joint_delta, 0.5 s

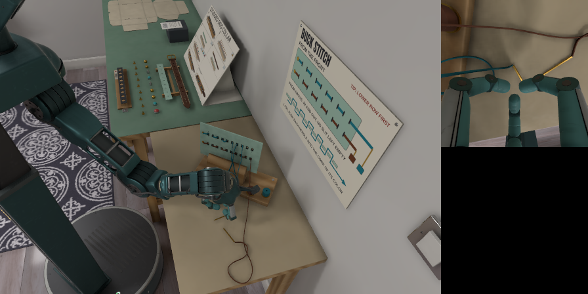R joints 79 47 81 44 -113 121, 246 -489 31, 0 0 -100, -100 -6 0, 17, tips 0 -17 136, 14 8 136, -15 8 137. Torso joints 505. Base. Camera -194 -753 889, 56 37 -74, 59 -81 4

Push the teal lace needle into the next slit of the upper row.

R507479474482542476501t500501500i500500500m500500500 B500500500
